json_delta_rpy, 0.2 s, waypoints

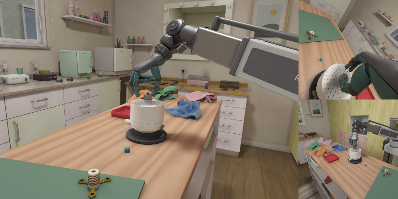R 650 -182 157, 1 -1 -100, 82 57 0, 40, tips 14 18 123, 24 73 123, 6 73 123, -8 31 78, -18 32 70. Base. Camera 368 434 284, 39 -90 -22, -92 -40 3

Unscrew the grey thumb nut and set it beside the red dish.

{"arm": {"position": {"x": 0.3, "y": 0.3, "z": -0.2}, "rotation": {"roll": 0.4, "pitch": 0.1, "yaw": -0.5}, "grip": 0.27, "thumb": {"thumb_x": -1.5, "thumb_y": 8.5, "thumb_z": -1.0}, "index": {"index_x": 0.5, "index_y": 0.3, "index_z": -0.4}, "middle": {"middle_x": 0.0, "middle_y": 0.4, "middle_z": -0.5}, "ring": {"ring_x": 0.0, "ring_y": -0.2, "ring_z": -0.7}, "little": {"little_x": 0.6, "little_y": -0.6, "little_z": -0.1}}, "base": {"forward": 0.0, "left": 0.1, "turn_left": 0.0}}
